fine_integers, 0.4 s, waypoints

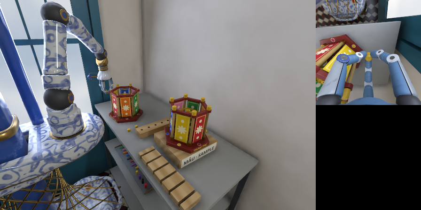R 340 254 141, 0 1 -100, 56 83 1, 12, tips 0 -13 146, 12 7 146, -13 7 146. Base. Camera 55 -745 542, 52 72 -46, 81 -58 2
34039,25421,14112,9213,30026,108,1222,0,-1314,14560,1232,713,14575,-1305,733,14605,0,0,0

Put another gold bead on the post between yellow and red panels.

33603,19890,21098,11078,29391,52,41,0,-474,14151,204,130,14028,-175,152,14040,1,12,0
